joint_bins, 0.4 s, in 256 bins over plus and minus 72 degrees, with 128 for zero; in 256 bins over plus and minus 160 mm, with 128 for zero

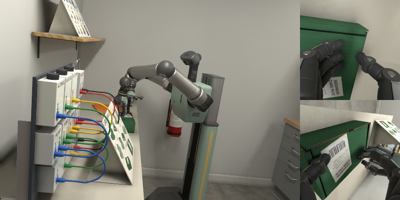R joints 111 68 -108 131 -33 18 77, 455 -82 970, 16 78 -60, -2 61 79, 70, tips 0 -45 145, 23 102 129, 0 43 147, -23 101 130. L joints 124 12 -117 93 -67 24 -12, 568 41 942, 15 0 -99, 99 -3 15, 20, tips 0 20 145, 23 -18 146, 0 -18 146, -23 -18 146. Torso joints 608. Base. Camera 912 1725 1451, -31 -93 -21, -95 29 13

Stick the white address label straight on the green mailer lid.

128 128 128 128 128 128 129 113 128 128 128 128 128 128 128 128 128 128 128 128 128 128 128 128 128 128 128 59 128 128 128 128 127 128 128 128 128 128 128 128 128 128 128 128
